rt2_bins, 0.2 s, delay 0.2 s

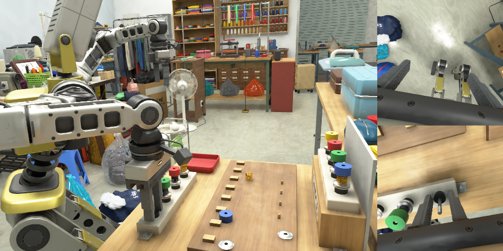R 164 -451 36, 0 0 -100, -65 -76 0, 30. L 404 199 212, 0 0 -100, 0 -100 0, 110. Base. Camera 32 -1014 377, 35 89 -27, 92 -38 -6

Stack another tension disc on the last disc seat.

0 130 126 151 128 128 128 186 128 128 128 128 128 128 0 128 128 128
